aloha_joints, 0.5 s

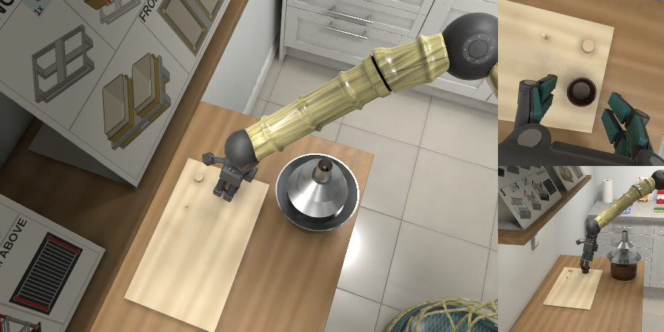R joints 110 16 43 75 -67 -50 -133, 938 -80 80, 21 0 -98, 2 -100 0, 84. Torso joints 709. Camera 668 297 1196, 20 -35 -91, -90 -44 -2
[1.911, 0.271, 0.752, 1.312, -1.164, -0.872, -2.322, 0.75, 0.709]

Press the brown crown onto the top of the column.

[1.860, 0.250, 0.735, 1.268, -1.168, -0.838, -2.331, 0.75, 0.709]
